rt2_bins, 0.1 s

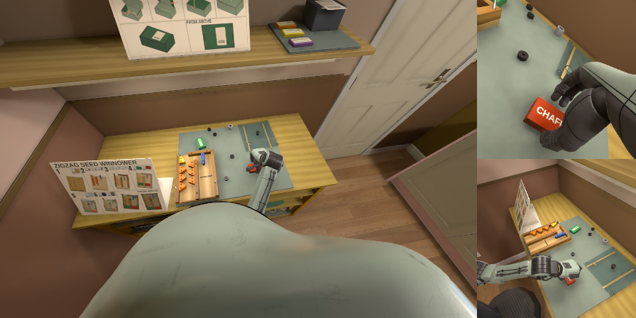R 504 -278 48, 0 0 -100, 98 -17 0, 59, tips 20 17 149, 31 95 150, 8 94 150, -13 49 79. Base. Head -20 57. Camera 96 -24 830, 52 -19 -84, -34 -94 0

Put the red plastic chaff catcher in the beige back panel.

0 128 128 126 128 128 128 143 128 129 128 128 127 128 128 127 128 128 128 128 128 128 128 128 128
